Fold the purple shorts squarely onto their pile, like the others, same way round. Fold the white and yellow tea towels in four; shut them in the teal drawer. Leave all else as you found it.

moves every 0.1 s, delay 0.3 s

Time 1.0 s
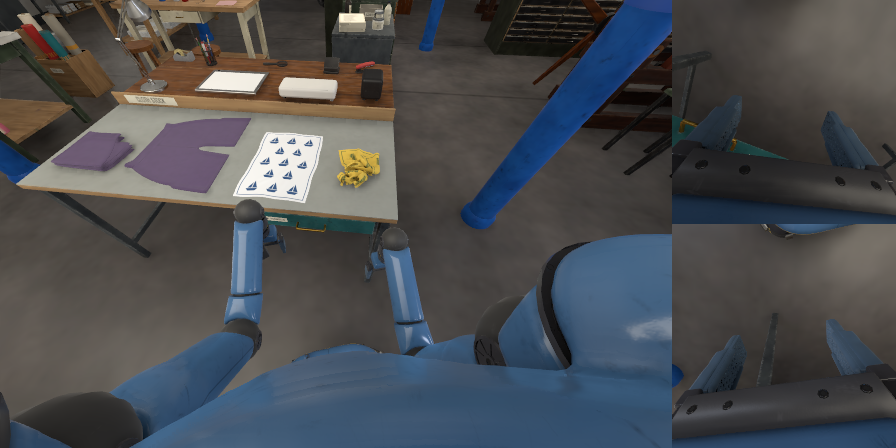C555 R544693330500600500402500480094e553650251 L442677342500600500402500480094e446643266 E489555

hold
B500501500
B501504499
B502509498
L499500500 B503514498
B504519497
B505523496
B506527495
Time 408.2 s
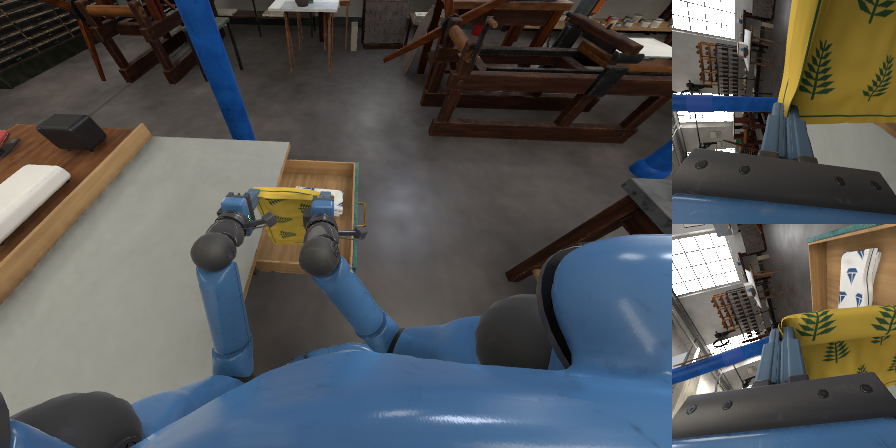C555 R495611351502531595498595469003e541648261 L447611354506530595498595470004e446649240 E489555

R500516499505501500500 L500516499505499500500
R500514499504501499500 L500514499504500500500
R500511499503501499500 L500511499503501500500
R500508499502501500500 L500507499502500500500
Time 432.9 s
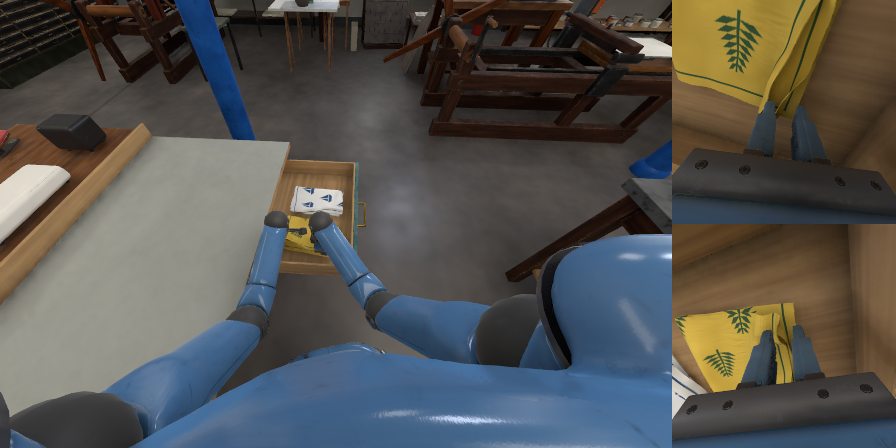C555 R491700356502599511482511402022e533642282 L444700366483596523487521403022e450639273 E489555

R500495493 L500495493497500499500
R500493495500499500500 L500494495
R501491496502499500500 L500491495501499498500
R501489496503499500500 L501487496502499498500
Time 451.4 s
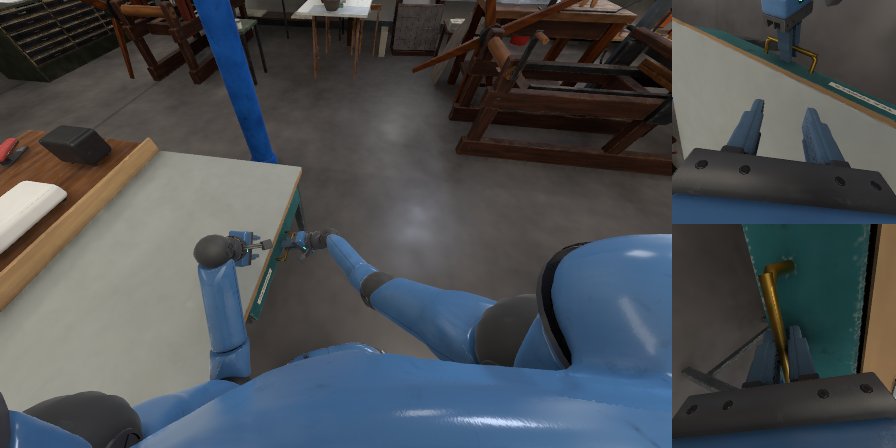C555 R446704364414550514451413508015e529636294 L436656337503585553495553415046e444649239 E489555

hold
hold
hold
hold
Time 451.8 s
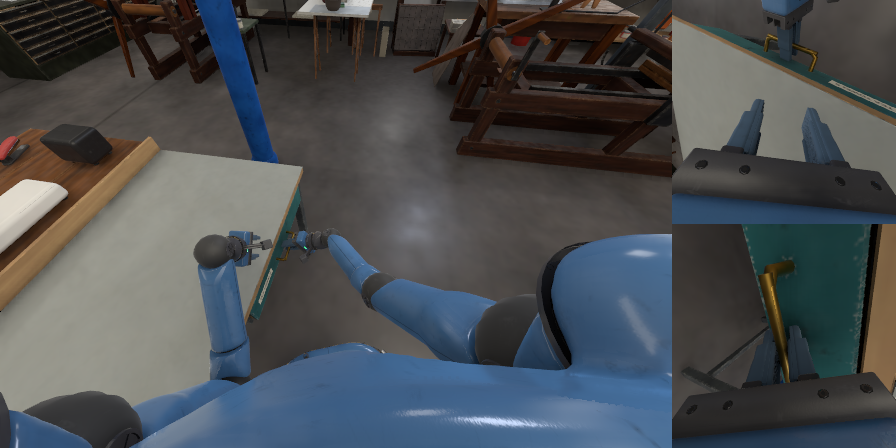C555 R448704364415550515451413509015e531637293 L437656337504585553495553415046e445649239 E489555

R499500500
hold
hold
hold
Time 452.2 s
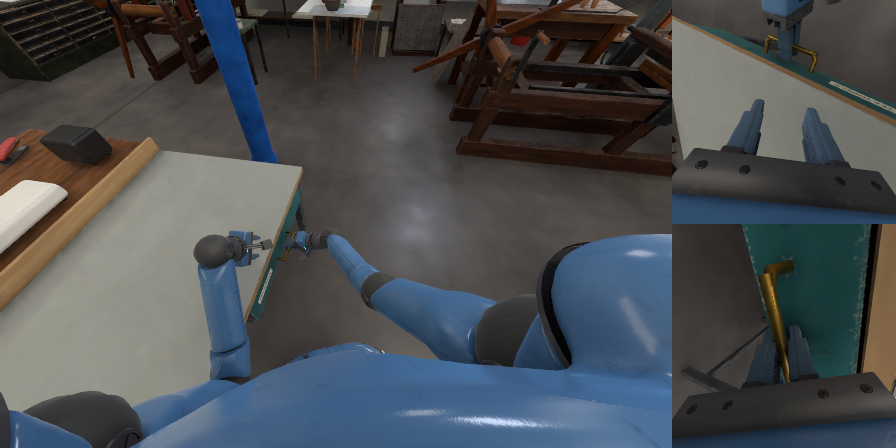C555 R447704364414550515451413508015e530637293 L437656337503585553495553415046e445649239 E489555

R500500500
hold
hold
hold
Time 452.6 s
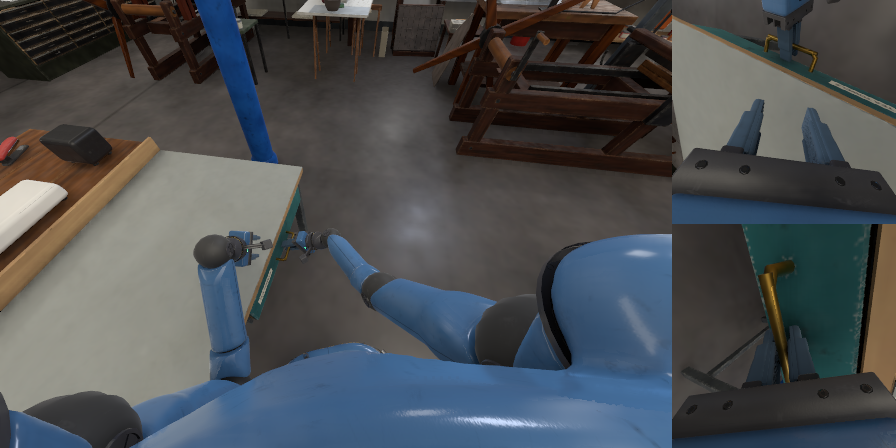C555 R448704364414550515451413508015e531637293 L437656337504585553495553415046e445649239 E489555

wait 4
R500500500500500500527
hold
hold
hold
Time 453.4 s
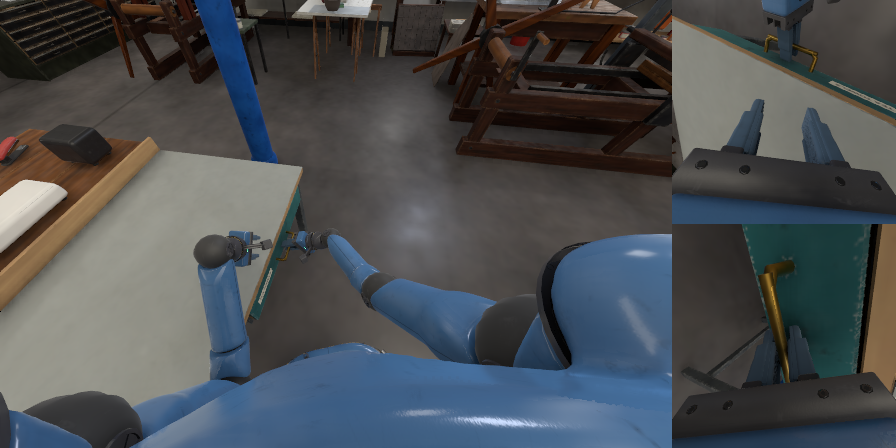C555 R448704364414550515451413508015e531637293 L437656337504585553495553415046e446649239 E489555

R498496501
hold
hold
hold
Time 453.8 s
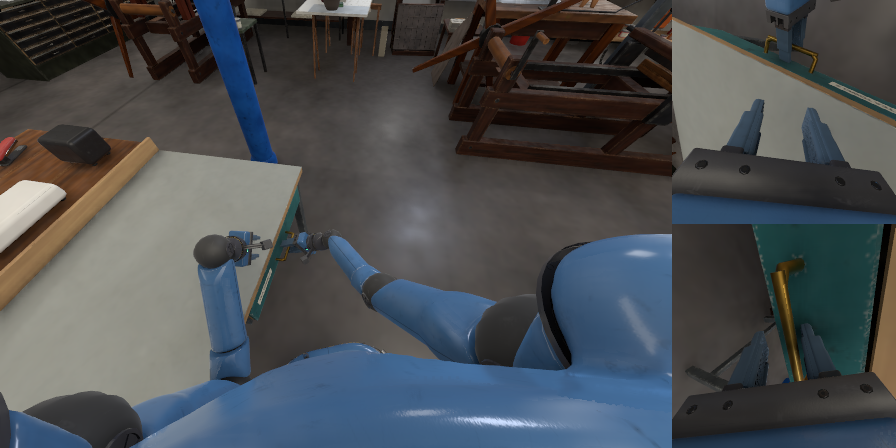C556 R449705363415551514450414509040e531637292 L437656336503585552495553415046e445649239 E489555

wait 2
R495493501
R497492501501500501503
R501490500
R507488499500500501504
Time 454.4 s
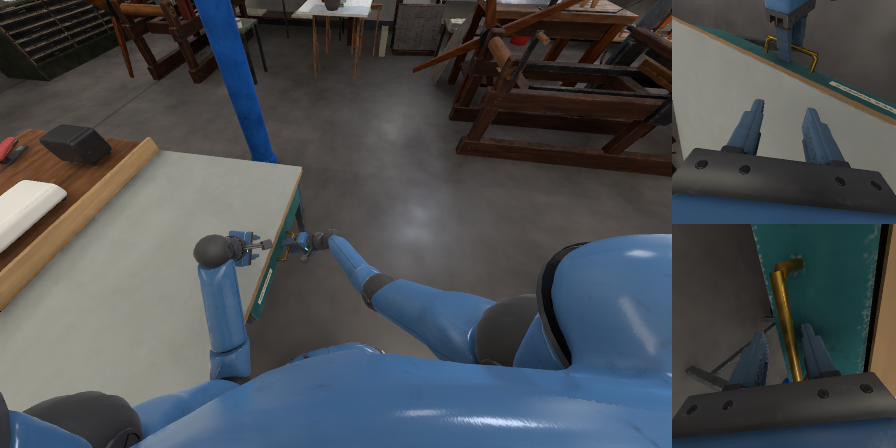C556 R449705363415551514450414509040e531637292 L437656336503585553495553415046e445649239 E489555

R515488497
R520488497
R521488496
R520488495500499500504
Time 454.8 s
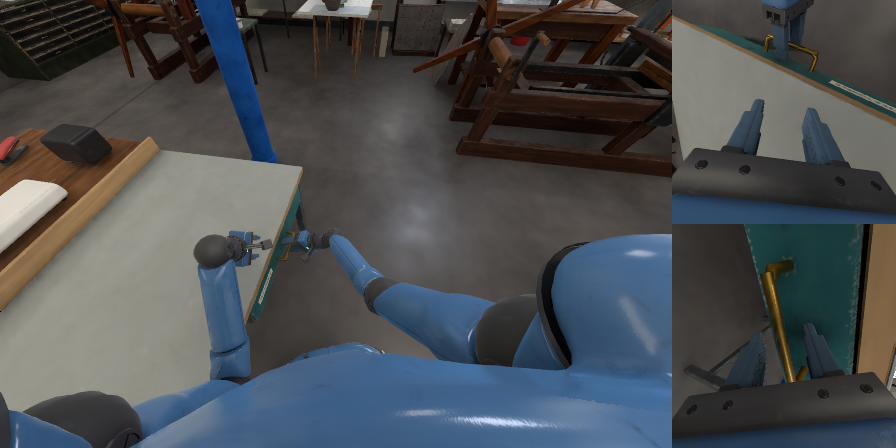C555 R450702364415550515450414509044e533639290 L437656337504585553495553415046e446649239 E489555

R521489495500499498500
R521489494500500497503
R520489494500500498500
R520489493500500498500
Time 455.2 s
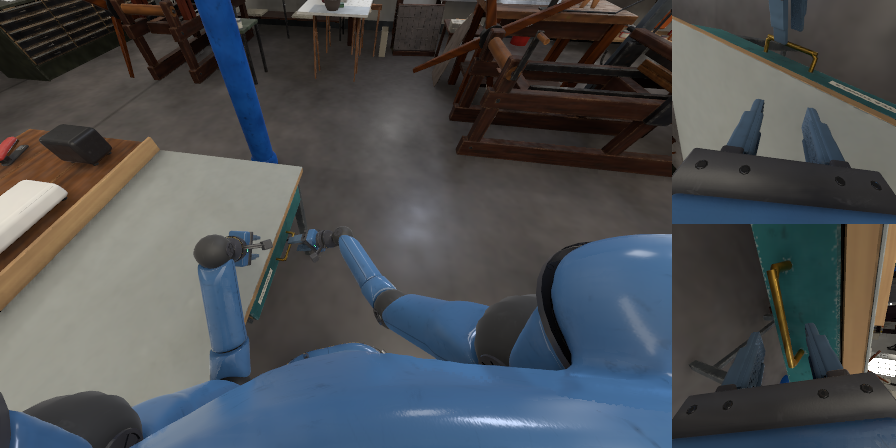C555 R459697362415551514450414509048e539643283 L437656337504585553495553415046e445649239 E489555

R521489493500500497500
R520490493500499497504
R520490492499499498500
R521490491499500498500
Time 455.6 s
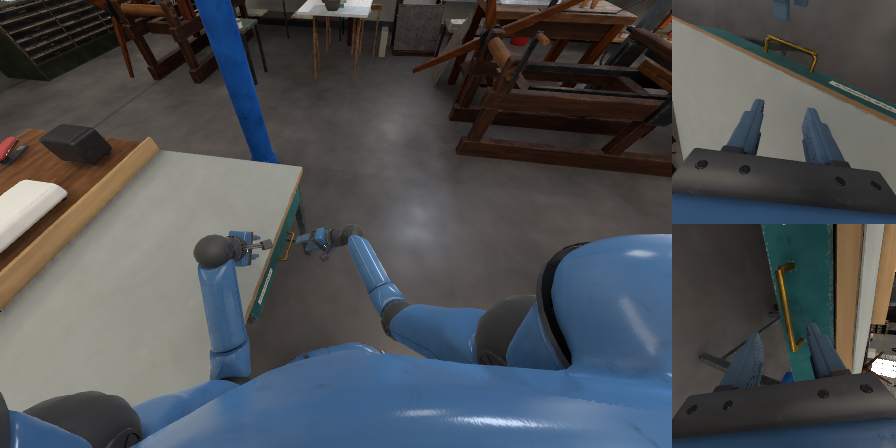C555 R469692359417554514447416509051e544646276 L437656337504585553495553415046e446649239 E489555

R521490491500500497500
R519491491500499497504
R516492492
R513494493500500499500
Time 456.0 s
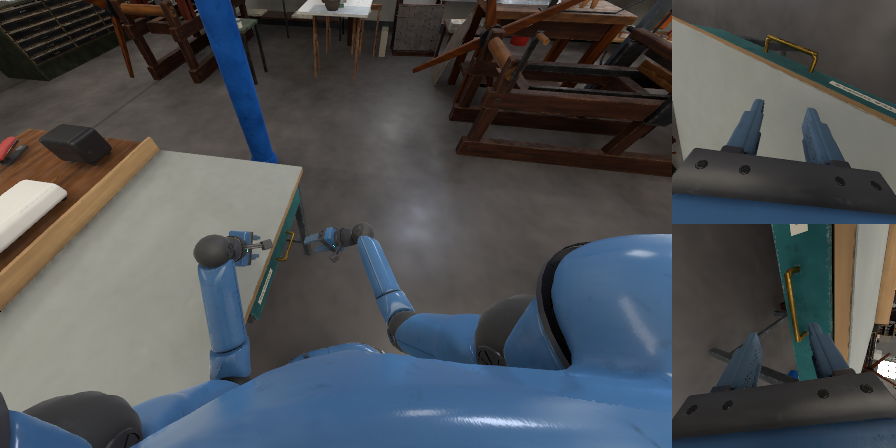C555 R477688356419557513444418509055e547647271 L437656337504585553495553415046e446649239 E489555

R509496495500500498500
R505498497
hold
R500499500
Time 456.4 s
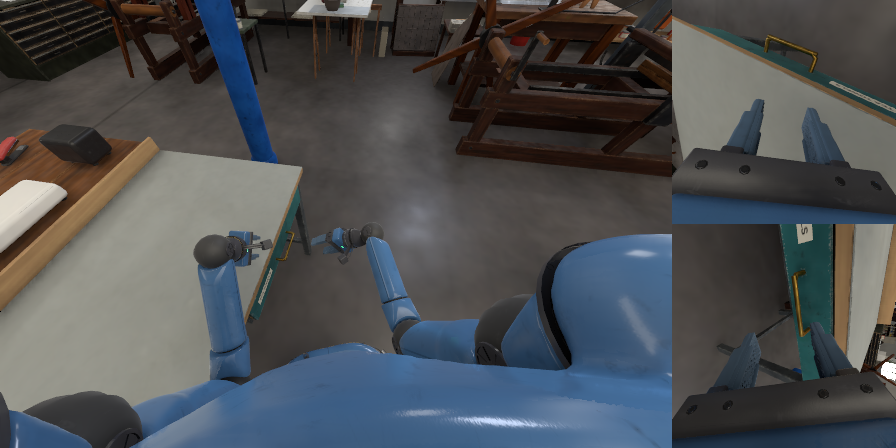C555 R486684352421560513441420509059e550648266 L437656337504585553495553415046e446649239 E489555

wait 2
E501500
E513497
E536493
E565487
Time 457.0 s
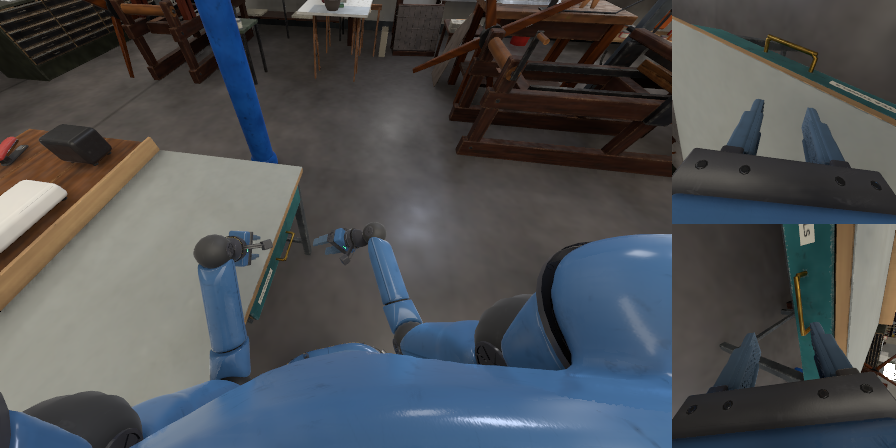C555 R487683351422561513440421509059e550649265 L437656337504585553495553415046e446649239 E489555

E595481
E620476
E641472
E655469
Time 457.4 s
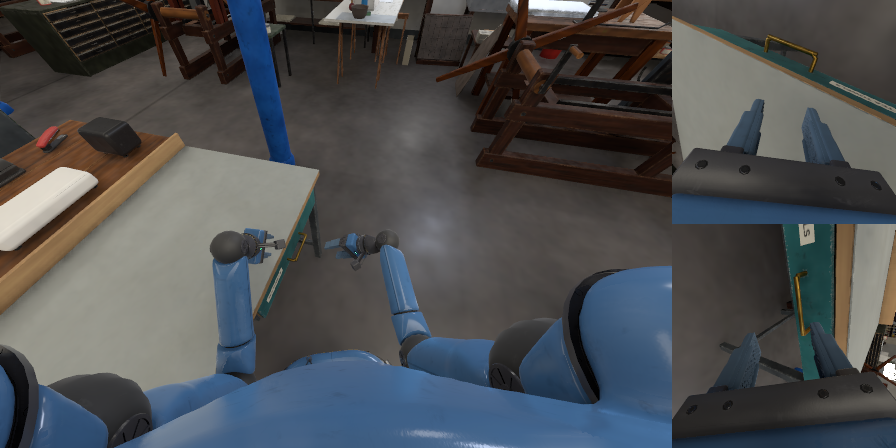C554 R498684352423561520441421514059e553649261 L446657342508585552487553416046e447650244 E494554

E661468
E659468
E649470
E632473
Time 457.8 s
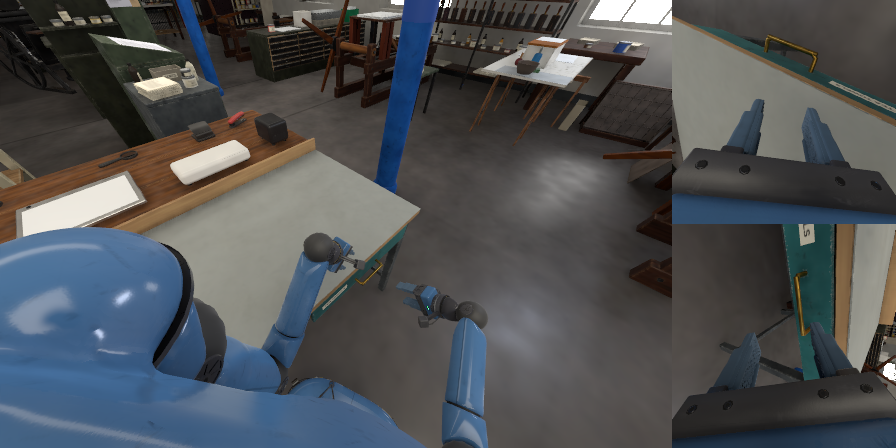C547 R570686329449561561460421546059e562652223 L522659351537585538441553439046e466652271 E529547

E608478
E579484
E547491
hold
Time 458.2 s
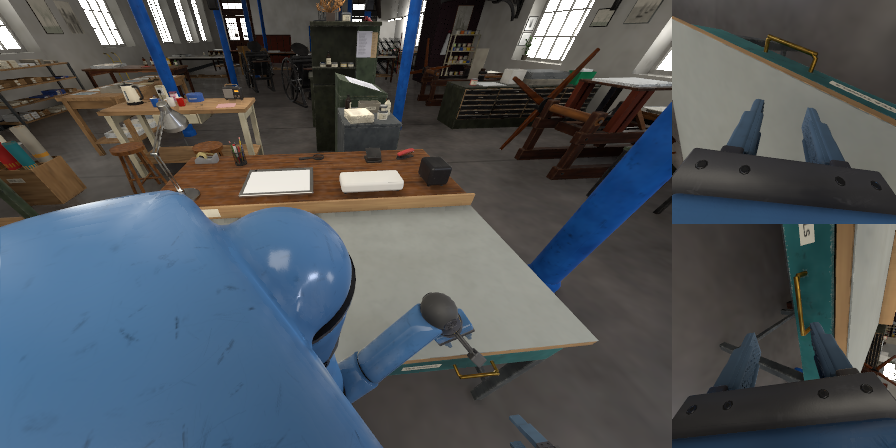C540 R619690263497561579497421561059e547655185 L595663310552585507416553489046e501656282 E568539

hold
hold
hold
hold
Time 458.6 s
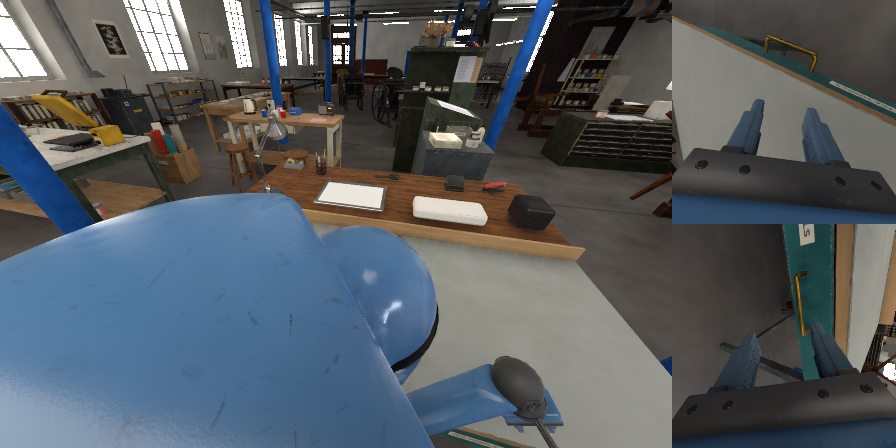C536 R625691229519561577514421559059e535656174 L615664281552585492416553512046e517657280 E583536

hold
hold
hold
hold
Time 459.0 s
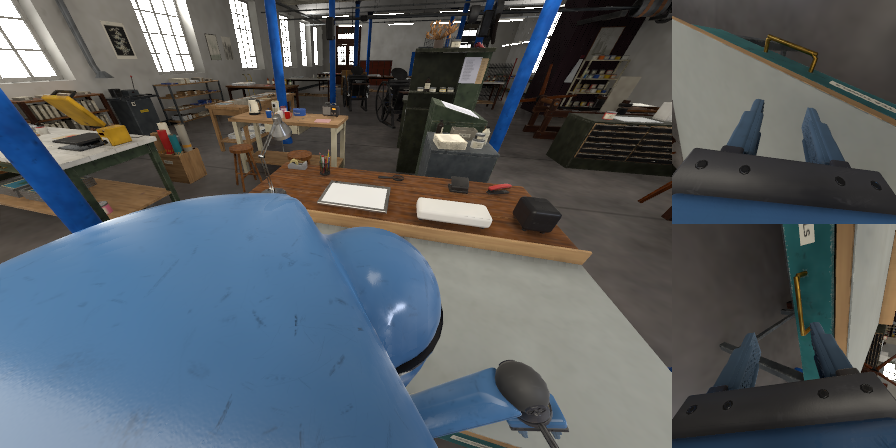C536 R625691228520561577514421559059e534656173 L615664280552585492416553513046e517657279 E584536

hold
hold
hold
hold
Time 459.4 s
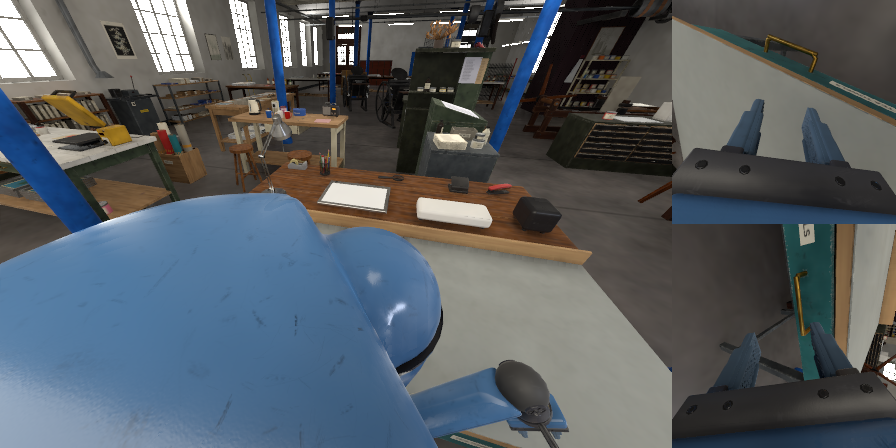C536 R625691228520561577514421559059e534656173 L615664280552585492416553513046e517657279 E584536

done
